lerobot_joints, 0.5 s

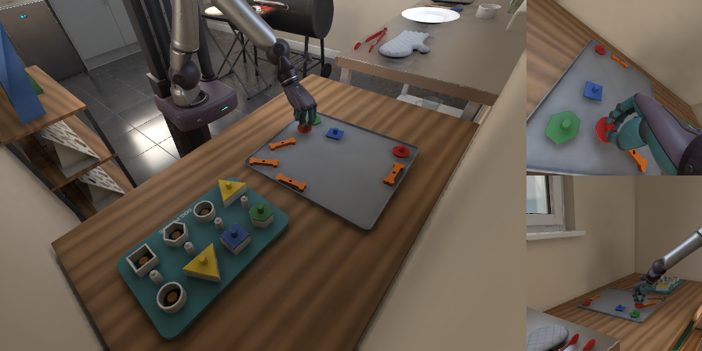R joints -40 19 -13 112 -39 22 64, 508 192 53, 0 0 -100, 100 -4 0, 7, tips 14 35 125, 25 58 126, 7 56 125, -9 40 61, -21 40 55. Torso joints 537. Base. Camera 1000 -356 564, -56 41 -72, 64 77 -7
{"j1.pos": -39.5, "j2.pos": 18.5, "j3.pos": -12.9, "j4.pos": 111.6, "j5.pos": -39.1, "j6.pos": 22.4, "j7.pos": 63.6, "grip.pos": 8, "thumb_x.pos": 14.0, "thumb_y.pos": 34.5, "thumb_z.pos": 124.7, "index_x.pos": 24.5, "index_y.pos": 58.3, "index_z.pos": 126.2, "middle_x.pos": 6.6, "middle_y.pos": 55.6, "middle_z.pos": 125.0, "ring_x.pos": -9.5, "ring_y.pos": 40.4, "ring_z.pos": 61.0, "little_x.pos": -20.6, "little_y.pos": 39.7, "little_z.pos": 54.8, "t1.pos": 536.6, "forward.pos": 0.0, "left.pos": 0.0, "turn_left.pos": 0.0}

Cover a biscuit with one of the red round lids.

{"j1.pos": -21.3, "j2.pos": 9.3, "j3.pos": -7.5, "j4.pos": 110.9, "j5.pos": -20.5, "j6.pos": 25.6, "j7.pos": 32.3, "grip.pos": 0, "thumb_x.pos": 15.7, "thumb_y.pos": 44.3, "thumb_z.pos": 122.1, "index_x.pos": 23.0, "index_y.pos": 52.0, "index_z.pos": 124.1, "middle_x.pos": 6.4, "middle_y.pos": 52.1, "middle_z.pos": 123.5, "ring_x.pos": -10.0, "ring_y.pos": 40.9, "ring_z.pos": 57.5, "little_x.pos": -20.8, "little_y.pos": 40.2, "little_z.pos": 51.8, "t1.pos": 536.5, "forward.pos": -0.1, "left.pos": -0.1, "turn_left.pos": 0.0}
